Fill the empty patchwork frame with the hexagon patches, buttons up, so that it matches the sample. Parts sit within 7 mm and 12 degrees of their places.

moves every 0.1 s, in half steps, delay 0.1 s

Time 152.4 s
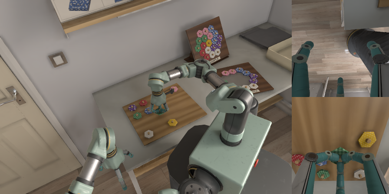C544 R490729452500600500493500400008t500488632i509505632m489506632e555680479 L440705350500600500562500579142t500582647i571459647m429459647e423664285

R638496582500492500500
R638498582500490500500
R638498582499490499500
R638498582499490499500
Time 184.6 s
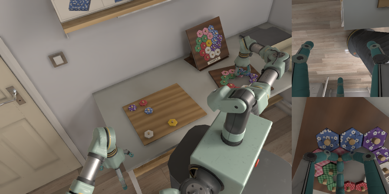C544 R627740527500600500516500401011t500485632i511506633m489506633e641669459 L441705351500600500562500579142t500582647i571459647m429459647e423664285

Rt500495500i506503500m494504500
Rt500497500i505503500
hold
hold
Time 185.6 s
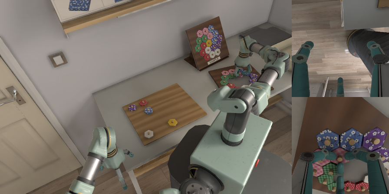C544 R627740527500600500516500401024t500480632i517510633m483510633e641669459 L441705351500600500562500579142t500582647i571459647m429459647e423664285

R500476497
R490462493
R472448486500502500500e506496494
R442446474501504501500e508500494
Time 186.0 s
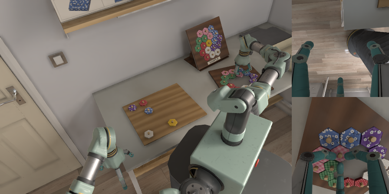C544 R626736527500600500516500401024t500480632i517510633m483510633e641669458 L441705351500600500562500579142t500582647i571459647m429459647e423664285

R413452462501506501500
R386468453500508500500
R368482446500510500500
R358492442500510500500
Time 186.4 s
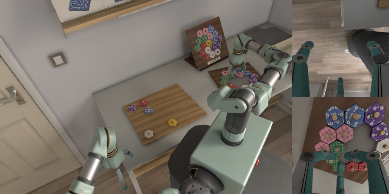C544 R612729521500600500512500401024t500480632i517510633m483510633e643668457 L441705350500600500562500579142t500582647i571459647m429459647e423664285

R355496439499510501500
R354498437499510501500
R354496437499510501500
R354498437500510500500
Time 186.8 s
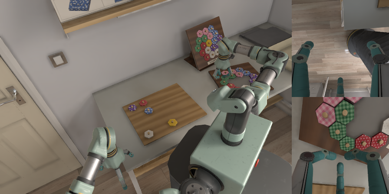C544 R587729511500600500506500400024t500480632i517510633m483510633e639669461 L441705351500600500562500579142t500582647i571459647m429459647e423664285

R355496439500510500500
R355496439500510500500
R355496439499510501500
R355496439499510501500e397518556
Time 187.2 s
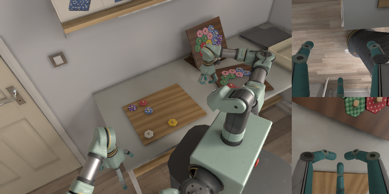C544 R563729501501600500500500400024t500480632i517510633m483510633e628672469 L441705351500600500562500579142t500582647i571459647m429459647e423664285

R355498439499510501500e387514552
R354496440500510500500
R352496439501510501500
R355496439501510501500
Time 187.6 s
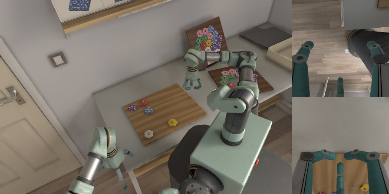C544 R538729491501600500495500400024t500480632i517510633m483510633e610675477 L441705351500600500562500579142t500582647i571459647m429459647e423664285

R355498439501510501500
R355498439499510501500
R355498439499510501500
R355496439500510500500
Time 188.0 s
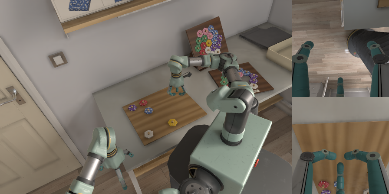C544 R513729481500600500489500401024t500480632i517510633m483510633e586678482 L441705350500600500562500579142t500582647i571459647m429459647e423664285

R355496439500510500500
R360496440500510500500
R362498443501510501500
R377498449501508501500
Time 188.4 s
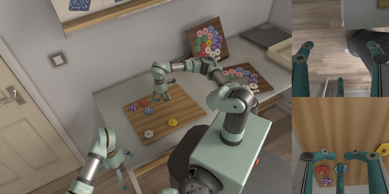C544 R489729471501600500483500402024t500480632i517510633m483510633e561679481 L440705350500600500562500579142t500582647i571459647m429459647e423664285

R395500456501506501500
R423500467500506503500
R449500478
R473498487
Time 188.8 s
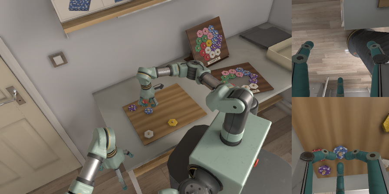C544 R472729464501600500479500402024t500480632i517510633m483510633e542679475 L440705350500600500562500579142t500582647i571459647m429459647e423664285

R489498494
hold
R501498499500500500500
R503498500
hold
R503498500
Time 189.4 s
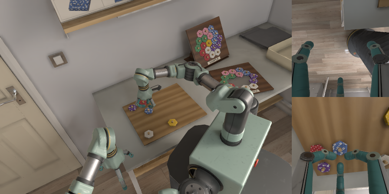C544 R469729463500600500478500402024t500480632i517510633m483510633e538679473 L440705350500600500562500579142t500582647i571459647m429459647e423664285

R503510500
R504522501
R504536501
R504540501
R503540500
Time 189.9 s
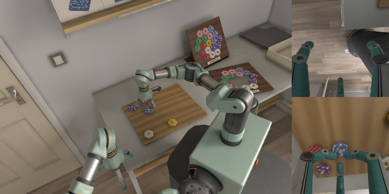C544 R469732463500600500478500402024t500480632i517510633m483510633e538681473 L440705350500600500562500579142t500582647i571459647m429459647e423664285

R503532500
R503524500
R501514499
hold
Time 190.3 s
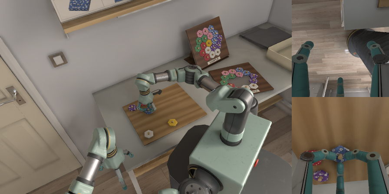C544 R469739463500600500478500402024t500480632i517510633m483510633e539685473 L440705350500600500562500579142t500582647i571459647m429459647e423664285

hold
R503498500
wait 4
R506498500
hold
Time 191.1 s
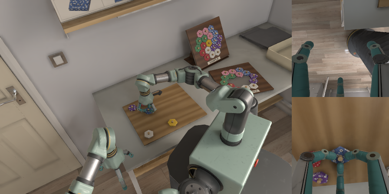C544 R469740463500600500478500402024t500480632i517510633m483510633e539686472 L440705350500600500562500579142t500582647i571459647m429459647e423664285

hold
R503498500
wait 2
Rt500506500i496498500m505498500
hold
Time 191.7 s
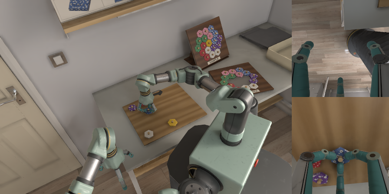C544 R470740463500600500478500402023t500481632i517510633m483510633e539686473 L440705350500600500562500579142t500582647i571459647m429459647e423664285

Rt500505500i496498500m505497500
Rt500504500i495498500m505497500
Rt500504500i496498500m505497500
Rt500501500i496497500m501499499
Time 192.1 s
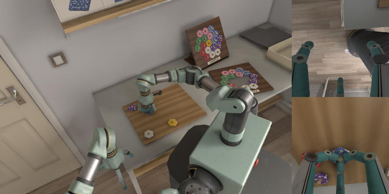C544 R470740463500600500478500402011t500487633i512507633m489507633e539686473 L440705350500600500562500579142t500582647i571459647m429459647e423664285

Rt500501499i498499498m503498498
Rt500504497i494497495m507496495
Rt500506496i493496494m509495494
hold
R503490500t500505497
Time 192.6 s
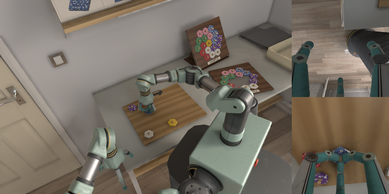C544 R469740463500600500478500402008t500488632i510506632m490506633e539686473 L440705350500600500562500579142t500582647i571459647m429459647e423664285

R503474500
R513458504
R531446508500498500500
R562446519500496500500
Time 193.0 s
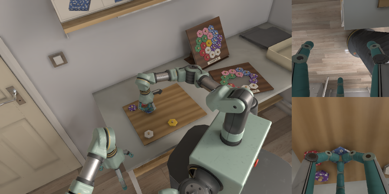C544 R470737463500600500478500402008t500488632i510506632m490506633e540684473 L440705350500600500562500579142t500582647i571459647m429459647e423664285

R595454529500494500500
R623468537500492500500
R642482544500490500500
R652492548500490500500
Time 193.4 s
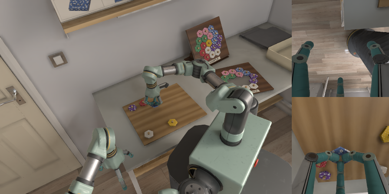C544 R483729468500600500481500402008t500488632i510506632m490506633e552680479 L440705350500600500562500579142t500582647i571459647m429459647e423664285

R655498548499490499500
R655498548499490499500
R655498548499490499500
R655498548500490500500
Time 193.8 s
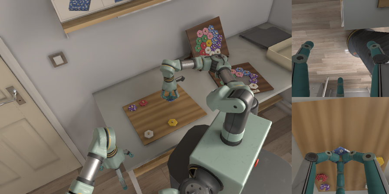C544 R508729476500600500487500401008t500488632i511506632m490506633e578678483 L441705350500600500562500579142t500582647i571459647m429459647e423664285

R656498547500490500500
R655498545500490500500
R655498545501490499500
R653498547501490499500
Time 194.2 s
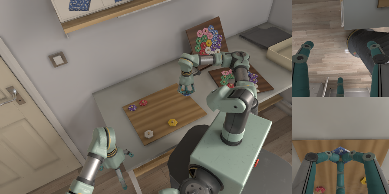C544 R534729484499600500493500400008t500488632i511506632m490506633e605676479 L441705350500600500562500579142t500582647i571459647m429459647e423664285

R653498547501490499500
R655496548499490499500m507495495
R655496548499490499500
R656496547500490500500
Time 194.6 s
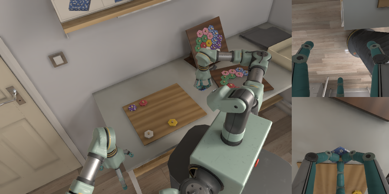C544 R560729493500600500499500400008t500488632i510506632m490506633e627672469 L441705350500600500562500579142t500582647i571459647m429459647e423664285

R655498545501490499500
R655498545501490499500
R653496547501490499500
R653496547500490500500e548484449
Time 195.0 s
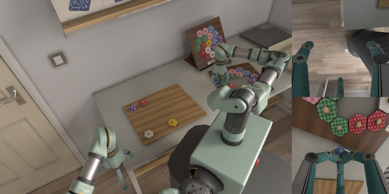C544 R586729501500600500504500400008t500488632i510506632m490506633e641668458 L441705351500600500562500579142t500582647i571459647m429459647e423664285

R653496547500490500500e538490456
R652500546501490499500e528492466
R646504543501490499500e517492480
R633512539501490499500e510494487
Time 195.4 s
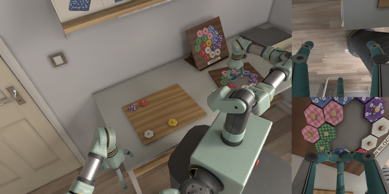C544 R612729510499600499510499401008t500488632i510506632m490506633e649666450 L441705351500600500562500579142t500582647i571459647m429459647e423664285

R611520533501492499500e501500499
R585524525501494499500t500506496i493496495m508494493e499508501
R557520517501496499500t500505497i494497496m507494494
R531514508
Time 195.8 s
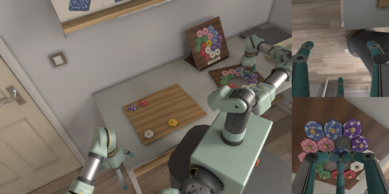C544 R632732516500600500515500401008t500488632i510506632m490506633e650665449 L441705351500600500562500579142t500582647i571459647m429459647e423664285

R514506503
R504500499
hold
hold
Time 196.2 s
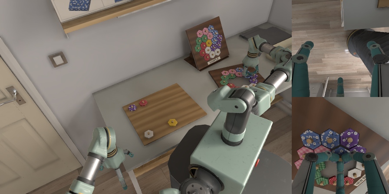C544 R636735518500600500516500401008t500488632i510506632m490506633e650666449 L441705351500600500562500579142t500582647i571459647m429459647e423664285

hold
hold
R497496494
hold
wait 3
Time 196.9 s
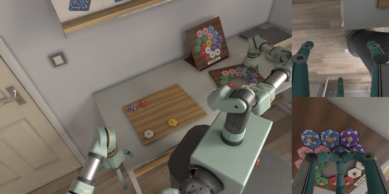C544 R635734517500600500516500401008t500488632i510506632m490506633e650666449 L441705351500600500562500579142t500582647i571459647m429459647e423664285

R497504497500498500500
R496510496
R496516496
R499516496
R500516497
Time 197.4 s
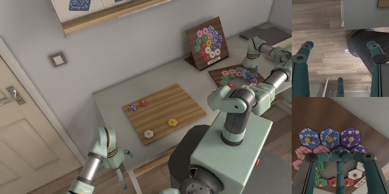C544 R635737517500600500517500401008t500488632i510506632m490506633e650666449 L441705351500600500562500579142t500582647i571459647m429459647e423664285

R500514497
R501512499
R504508499
hold
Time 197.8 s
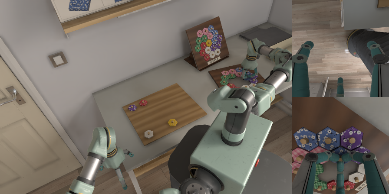C544 R635740517500600500517500401008t500488632i510506632m490506633e650667449 L441705351500600500562500579142t500582647i571459647m429459647e423664285

R504500499
R503498497
hold
hold
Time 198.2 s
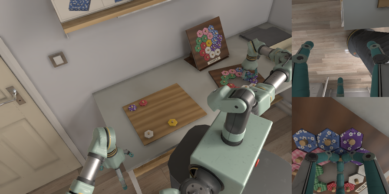C544 R635740517500600500517500401008t500488632i510506632m490506633e649667449 L441705351500600500562500579142t500582647i571459647m429459647e423664285

hold
Rt500504497i496497497m505496496
Rt500501499i498499499m502499499
Rt500499500i501500500m499500500
Rt500498500i502501500m498501500
Rt500497500i503502500m497502500
Rt500496500i504502500m496502500
Rt500494500i504503500m495503500
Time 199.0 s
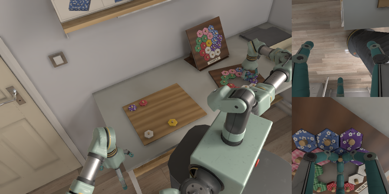C544 R636740517500600500517500401014t500485632i513507632m487507633e649667449 L441705351500600500562500579142t500582647i571459647m429459647e423664285

Rt500496500i503502500
hold
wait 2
R501494499i501500500
hold
